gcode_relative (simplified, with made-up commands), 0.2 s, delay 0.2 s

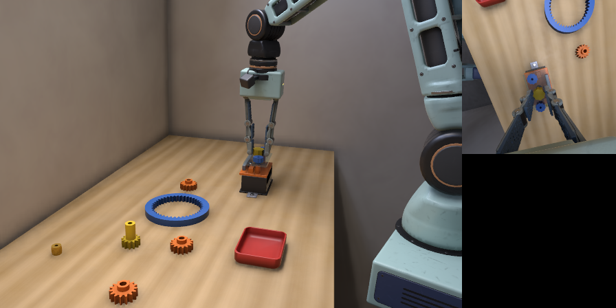R 457 -71 106, 0 0 -100, 93 38 0, 27. Base. Camera -37 765 397, 54 -78 -31, -82 -58 3

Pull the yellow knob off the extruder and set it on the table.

G91 G1 X-0.8 Y-0.3 Z13.7 A0.0 B0.0 C0.0 S0.1
